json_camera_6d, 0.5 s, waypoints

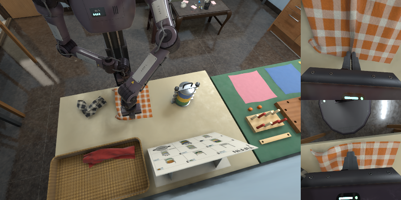R -158 -95 1000, 0 51 86, 98 -18 11, 0. L -110 107 900, 0 52 86, 98 -18 11, 2. Base. Camera 844, 1 -51 -86
{"right": {"position": [-0.158, -0.095, 1.000], "rotation": [-0.208, -0.841, 0.500, 0.978, -0.177, 0.109], "gripper": 0.000}, "left": {"position": [-0.110, 0.107, 0.900], "rotation": [-0.207, -0.838, 0.504, 0.978, -0.175, 0.110], "gripper": 0.002}, "base": [0.000, 0.000, 0.000]}

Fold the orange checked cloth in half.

{"right": {"position": [-0.158, -0.087, 1.013], "rotation": [-0.208, -0.842, 0.498, 0.978, -0.177, 0.109], "gripper": 0.038}, "left": {"position": [-0.109, 0.108, 0.902], "rotation": [-0.208, -0.840, 0.502, 0.978, -0.177, 0.109], "gripper": 0.000}, "base": [0.000, 0.000, 0.000]}
